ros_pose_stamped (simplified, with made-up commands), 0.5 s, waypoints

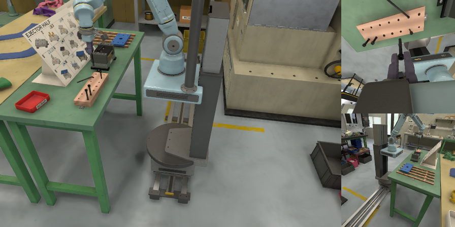R 437 230 1039, 0 -1 -100, 1 -100 1, 11. Base. Camera -92 1323 1597, 8 -77 -63, -99 -14 4
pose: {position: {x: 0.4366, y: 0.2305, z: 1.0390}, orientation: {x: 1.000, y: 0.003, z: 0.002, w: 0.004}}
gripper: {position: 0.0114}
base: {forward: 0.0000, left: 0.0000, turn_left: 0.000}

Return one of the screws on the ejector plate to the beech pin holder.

pose: {position: {x: 0.4220, y: 0.2941, z: 0.9737}, orientation: {x: 1.000, y: 0.004, z: 0.002, w: 0.002}}
gripper: {position: 0.0066}
base: {forward: 0.0000, left: -0.0001, turn_left: 0.000}
